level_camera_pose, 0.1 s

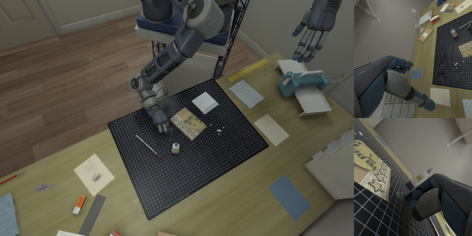R -11 654 295, 27 83 -49, 40 -56 -73, 0, tips 18 37 68, 15 39 104, 5 36 62, -8 34 56. L 336 311 403, 0 100 0, 26 0 97, 81, tips 13 10 103, 18 -89 104, 3 -89 105, -11 -90 102. Camera 666, 4 88 48, 100 -5 0
R497664324527583451540444427000t500500500i500500500m500500500r500500500 L584578351500600500526500597081t500500500i500500500m500500500r500500500

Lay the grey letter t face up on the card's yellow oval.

Ri500501500
